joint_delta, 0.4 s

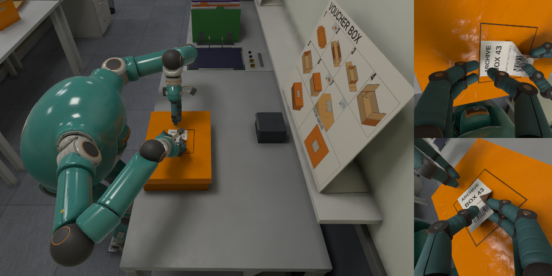R joints 70 100 -19 140 -58 45 -74, 386 -105 128, 16 76 -63, 73 -52 -44, 11, tips 0 -15 145, 12 14 146, -12 14 146. L joints 117 49 -44 121 -75 98 13, 377 2 139, -1 -28 -96, 2 -96 28, 13, tips 0 16 145, 12 -14 146, -12 -14 146. Torso joints 304. Base. Camera 516 -806 871, -2 70 -72, 100 1 -1

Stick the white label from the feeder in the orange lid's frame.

R500500500500500500500501t500500500i500500500m500501500 L501441457470442478509501t500500500i500500500m500500500 B500500500
